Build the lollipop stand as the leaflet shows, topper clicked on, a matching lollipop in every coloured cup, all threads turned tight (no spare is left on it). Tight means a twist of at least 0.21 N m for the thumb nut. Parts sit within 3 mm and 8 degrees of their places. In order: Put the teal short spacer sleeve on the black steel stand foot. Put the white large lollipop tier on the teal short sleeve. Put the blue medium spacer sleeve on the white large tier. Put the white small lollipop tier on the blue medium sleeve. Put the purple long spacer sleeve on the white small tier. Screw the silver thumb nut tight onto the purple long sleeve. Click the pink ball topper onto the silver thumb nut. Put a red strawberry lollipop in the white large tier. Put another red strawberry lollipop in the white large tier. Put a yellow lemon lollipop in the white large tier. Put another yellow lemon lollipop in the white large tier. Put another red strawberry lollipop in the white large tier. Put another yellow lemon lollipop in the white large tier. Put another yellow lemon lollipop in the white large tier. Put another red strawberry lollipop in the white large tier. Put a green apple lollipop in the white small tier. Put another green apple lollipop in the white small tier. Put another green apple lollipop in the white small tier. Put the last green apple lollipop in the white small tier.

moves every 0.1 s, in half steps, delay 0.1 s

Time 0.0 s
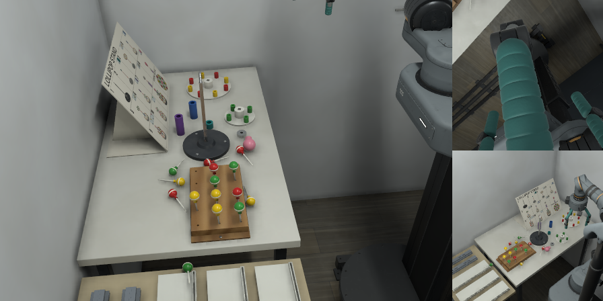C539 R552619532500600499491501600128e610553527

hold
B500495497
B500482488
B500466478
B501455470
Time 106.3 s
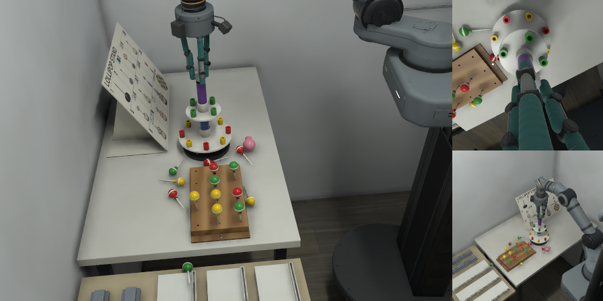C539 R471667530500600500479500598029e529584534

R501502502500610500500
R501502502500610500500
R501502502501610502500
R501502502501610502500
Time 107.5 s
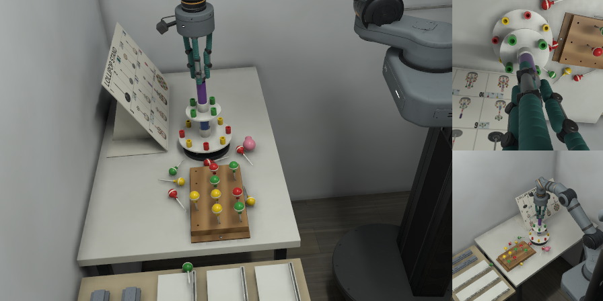C539 R471667530500600500578500437029e530585534

R503502500500608500500
R503502500500606500500
R503502500500590500500e502506503
R503502500498568501500
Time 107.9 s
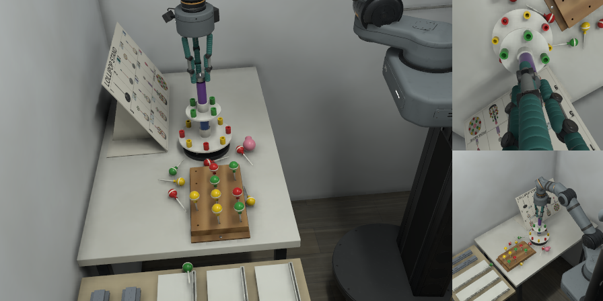C539 R471667530500600500511500401029e529585534

R503500500498538501500
hold
hold
R503502500500500500510
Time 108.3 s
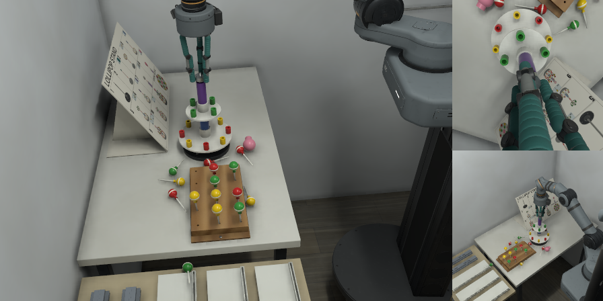C539 R471667530499600500487500401029e530585535

hold
hold
hold
R499498498500496500500
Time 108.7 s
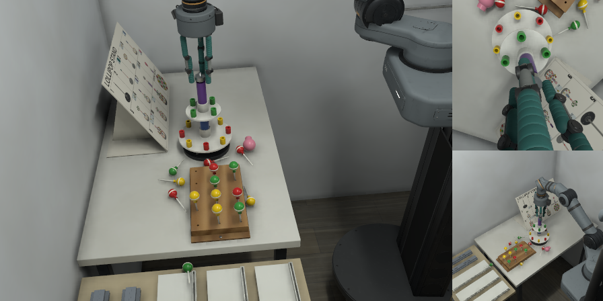C539 R471667531500600500487500401040e530585535

R499498498500474500500
R500500500500448500500
R500500500500422500500
R500500500502402499500
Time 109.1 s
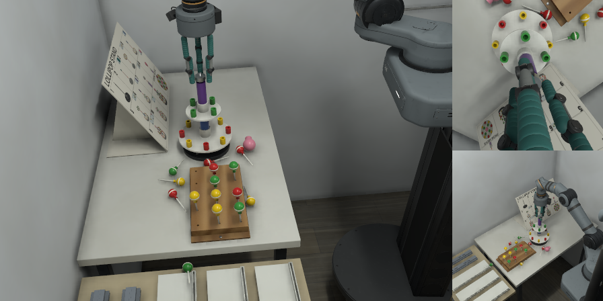C539 R471667530500600500514500401040e530585535

R500500500500392497500
R499500498500390497500
R498500501500390500500
R500500500500390500500e502504503
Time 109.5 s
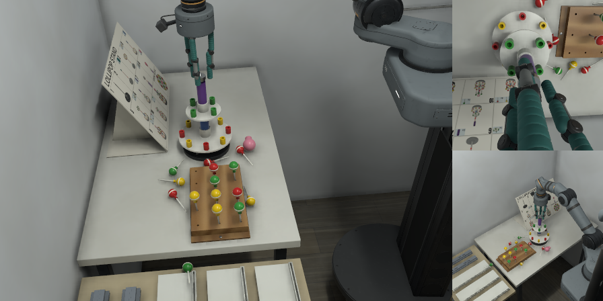C539 R471667530500600500580500441040e529585534

R501500502500390500500
R500500500500390500500
R500500500499390498500
R499500498499392498500
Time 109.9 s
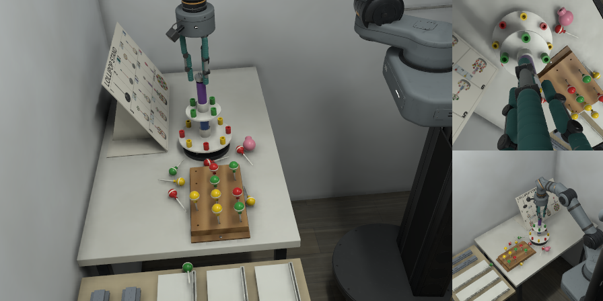C539 R471667530500600500598500518040e530585534

R500500500500390500500
R501500502500390500500
R501500502502390499500
R500502500502390499500e498508501
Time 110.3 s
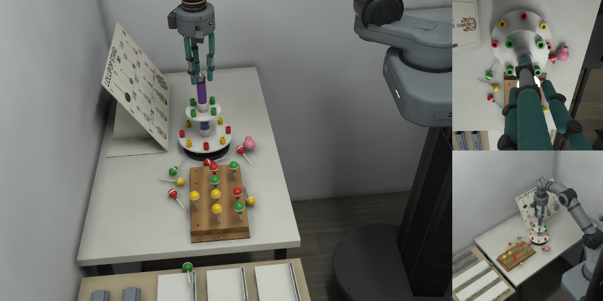C539 R471667531500600500554500584040e530584534

R499502498500390497500
R501500502499392498500
R500498500500392500500
R500500500500390500500
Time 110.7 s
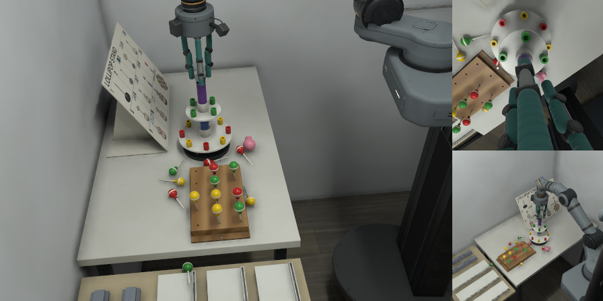C539 R471667531500600500476500597040e529585534

R500500497502390499500
R500500500502390499500
R500500500500390497500
R501500502499392498500e498506504
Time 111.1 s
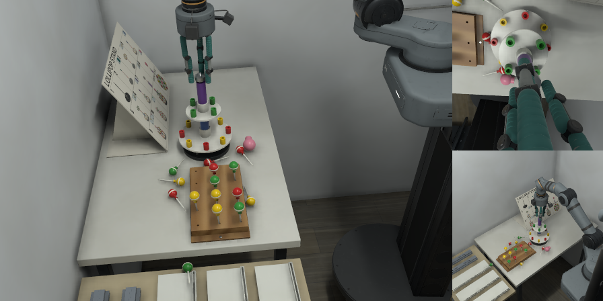C539 R471667530500600500413500549040e530584534

R500500500500390500500
R500500500500390500500
R500500500502390499500
R500502500502394499500
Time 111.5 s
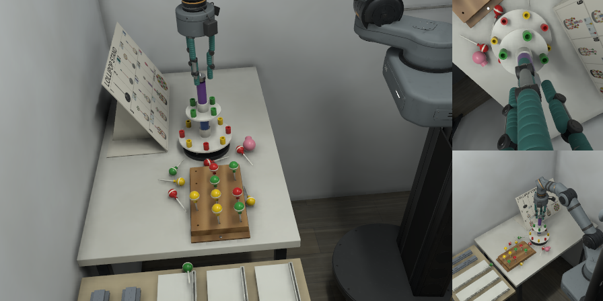C539 R471667530500600500405499470040e530584534

R500500500500412500500
R500500500500434500500
R500500500500462500500
hold
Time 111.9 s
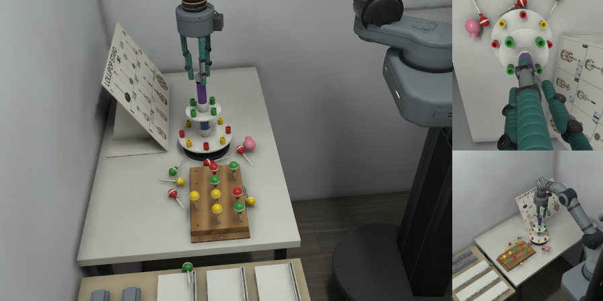C539 R471667531499600500438500422040e530584534

hold
R500500500500502500483
hold
hold
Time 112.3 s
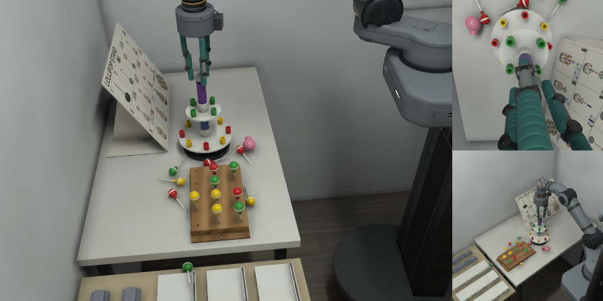C539 R471667530500600500439500420036e530584534

hold
hold
hold
R503500500502504499500
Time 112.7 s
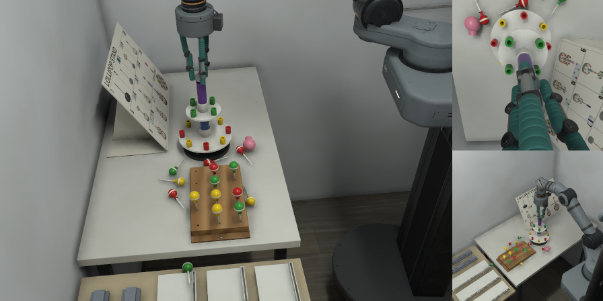C539 R471667530499600500439499420029e530584534

R503500500502524499500
R503500500500552500504e500506503
R503500500500580500500
R503500500500600500500
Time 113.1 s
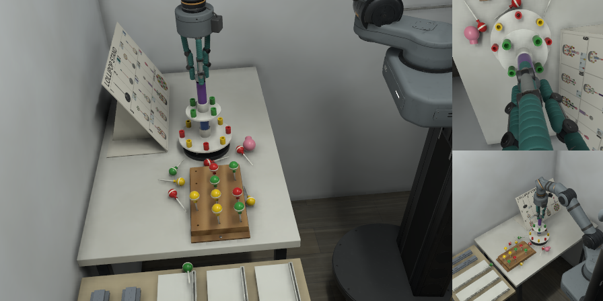C539 R471667530500600500421500439029e530585534

R503500500500608500500
R503500500500610500500
R503500500498610501500
R503500500498610501500e501502504
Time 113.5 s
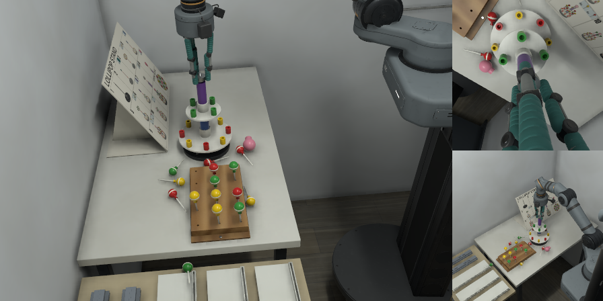C539 R471667530500600500401500514029e529585534

R503500500500610500500
R503500500500612500500
R503500500500612500500
R503500500500610500500
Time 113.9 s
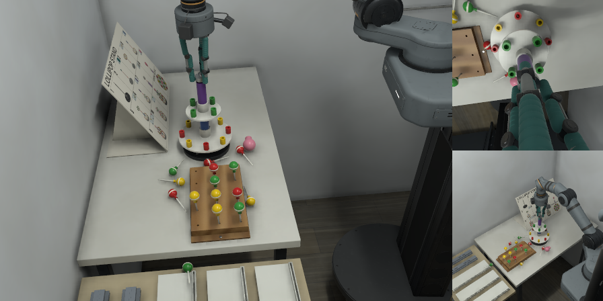C539 R471667530500600500442500582029e529585534

R503500500500610503500e503502505
R503500500501612502500
R503500500500612500500
R502500499498610501500
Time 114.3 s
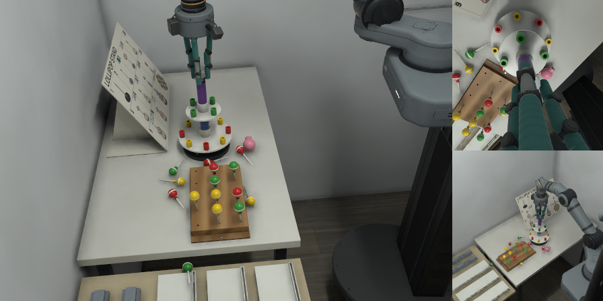C539 R471667530500600500520500598029e529585534

R502500499500610503500
R500500500500610500500
R500500500500610500500
R500500500501610502500
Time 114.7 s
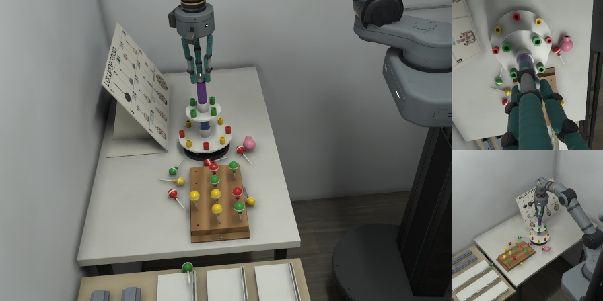C539 R471667530500600500585500552029e529585534

R500500500501610502500e501506502
R500500500500610500500
R501500502500610503500
R501500502501610502500
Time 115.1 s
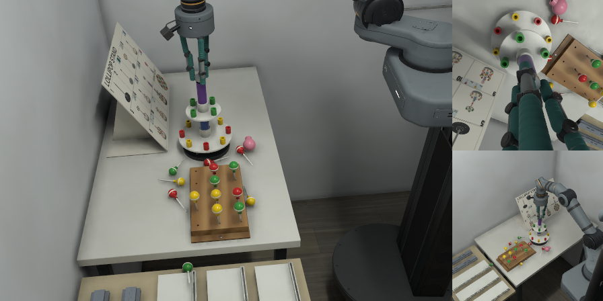C539 R471667530500600500597500474029e529586534

R501500502500610500500
R501500502500610500500
R501500502500610500500
R501500502500606500500
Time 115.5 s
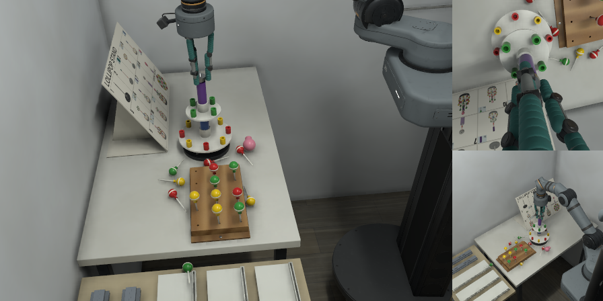C539 R471668530500600500547500412029e529585534

R501500502500590500500
R501500502500568500500e502504503
R501500502500538500500
hold
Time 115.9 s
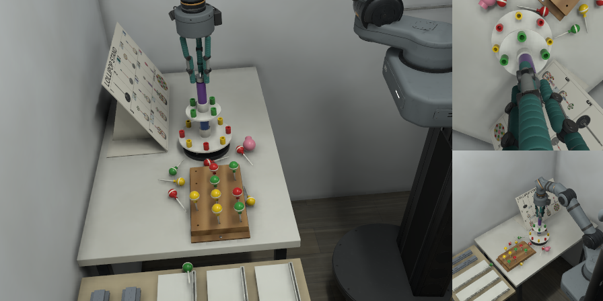C539 R471668530500600500489500401029e529585534

hold
R501500502500500500510
hold
hold
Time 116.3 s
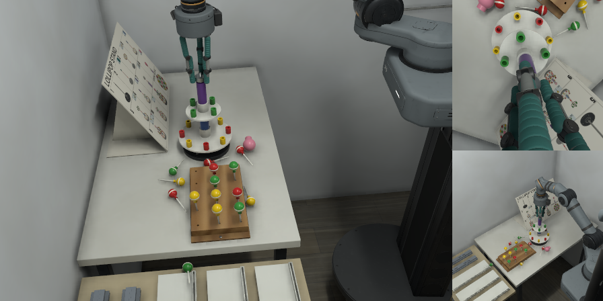C539 R471668530500600500487500401034e529586534

hold
R499500498500496500500
R500500500500474500500
R500500500500448500500
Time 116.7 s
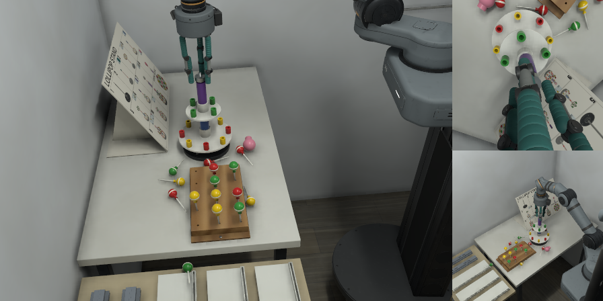C539 R471668530500600500490500400040e529585534

R500500500500420500500
R500500500500402500500
R500500500500392500500
R500500500500392500500
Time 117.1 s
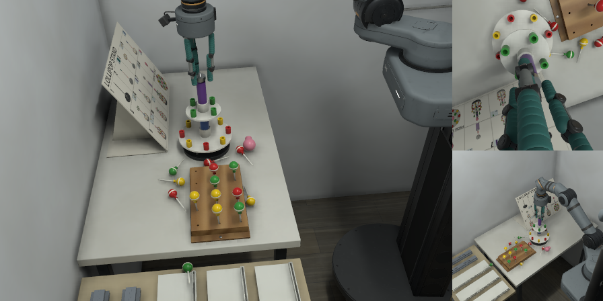C539 R471668530500600500550500413040e529585534

R500500500500390500500e502504503
R500500500500390500500
R500500500502390499500
R499498498502390499500
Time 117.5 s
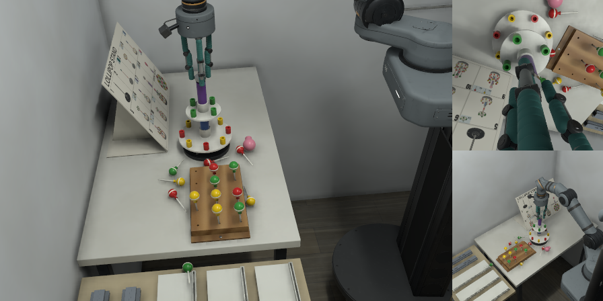C539 R471668531499600500597500477040e530585535

R500500497499390498500
R501500502499390498500
R501500502500392500500
R500500500500392500500e500506503
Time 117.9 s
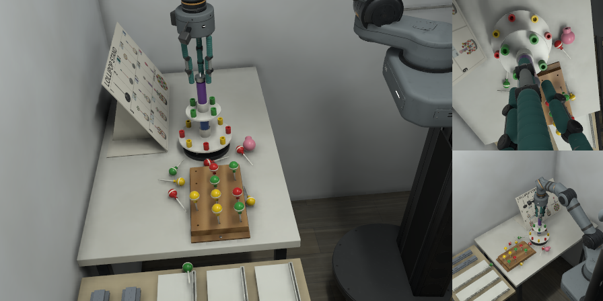C539 R471667531500600500583500556040e529585534

R500500500502390499500
R501500502502390499500
R499500498499390498500
R499500498499390498500
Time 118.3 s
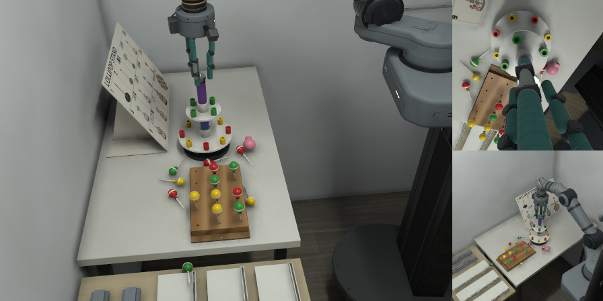C539 R471667530500600500507500600040e530585534

R500502500502390499500
R501500502502390499500
R502500499500390500500
R500500500500392500500e498506504
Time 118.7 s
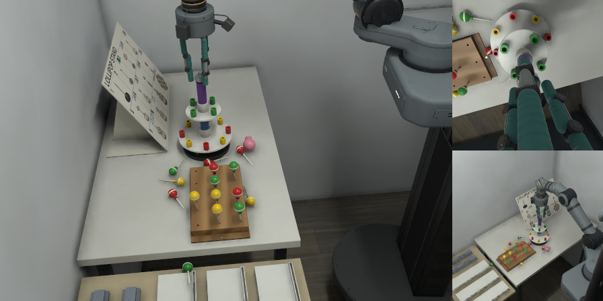C539 R471667530500600500439500579040e530584534

R500500500502390499500
R500500503502390499500
R499500498499390498500
R500500497500390497500
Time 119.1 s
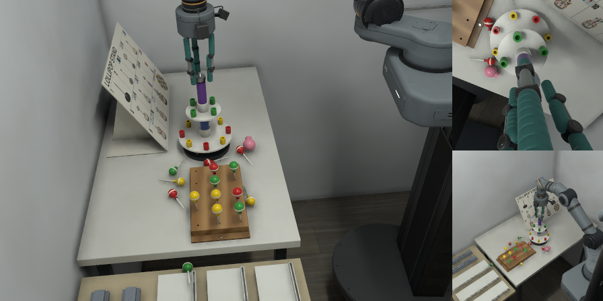C539 R471668531500600500401500510040e530585534

R500500500502390499500
R501500502500394500500
R501500502500412500500
R500500500500434500500
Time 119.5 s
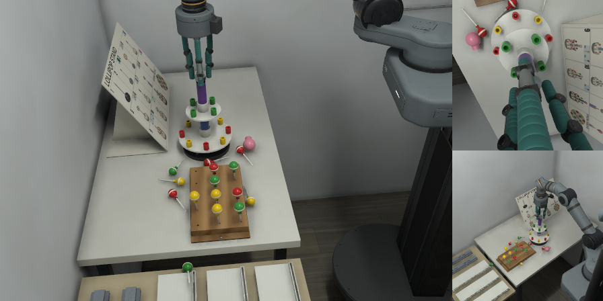C539 R471668530500600500423500436040e530584534

R499500498500464500500
R499500498500488500500
hold
R500500500500500500483
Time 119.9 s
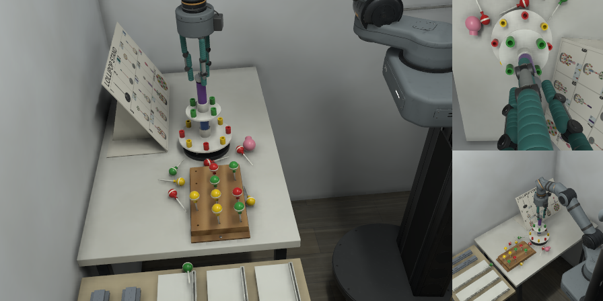C539 R471667530500600500439500420040e530584534

hold
hold
hold
hold
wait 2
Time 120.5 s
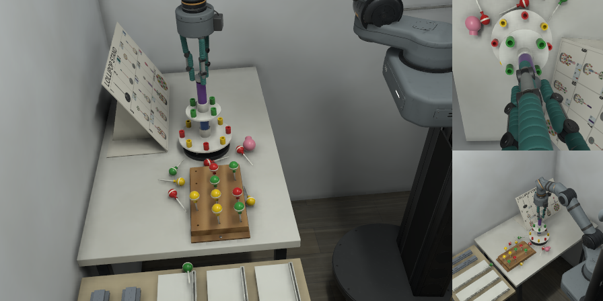C539 R471668530500600500440500420030e530584534

hold
R501500502500504500500
R500500500500526500500e500508503
R500500500500552500504
